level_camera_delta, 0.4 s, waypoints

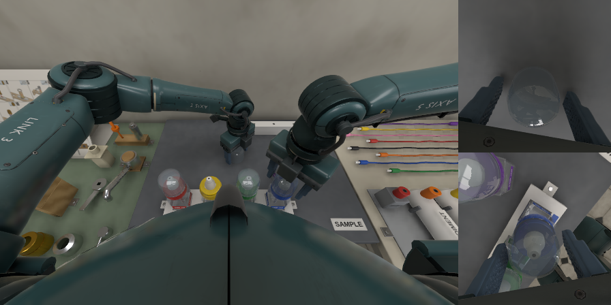R 129 338 176, 0 100 0, 71 0 -70, 67. L 28 463 356, 1 100 1, 71 -1 70, 75. Base. Head 0 52. Camera 484, 0 79 62, 100 0 0

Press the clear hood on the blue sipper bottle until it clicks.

R500531500500500500512 L500500500 E499500
